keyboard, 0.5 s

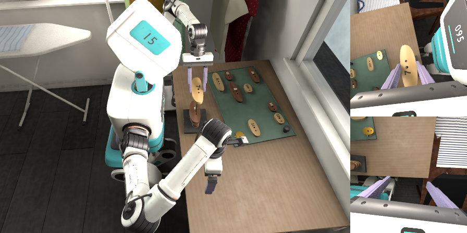R 100 774 326, 0 100 0, -2 0 -100, 128. L 89 798 747, 2 92 -39, -100 0 -3, 53. Base. Camera 1866, -1 80 59, 100 2 0

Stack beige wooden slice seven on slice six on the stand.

L> a1 f28 s1 x13
